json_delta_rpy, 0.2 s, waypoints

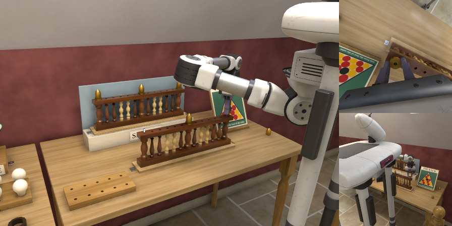R 621 -149 182, 0 0 -100, -47 88 0, 31. Base. Camera -121 853 635, 70 -61 -36, -65 -76 3

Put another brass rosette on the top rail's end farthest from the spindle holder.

{"arm": {"position": {"x": -1.4, "y": 1.1, "z": -6.1}, "rotation": {"roll": -2.9, "pitch": -1.6, "yaw": 0.0}, "grip": 0.01}}
